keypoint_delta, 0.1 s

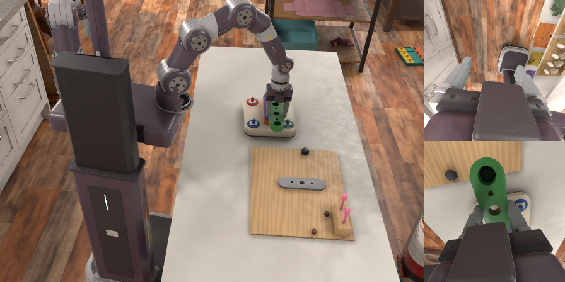R 265 1073 1444, 1 100 -2, -100 1 5, 54. L -564 932 1822, 0 100 0, 98 0 -22, 94. Base. Camera 1219, 1 64 76, 100 -1 0

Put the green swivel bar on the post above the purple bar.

R498486561492501504509500501 B500500500
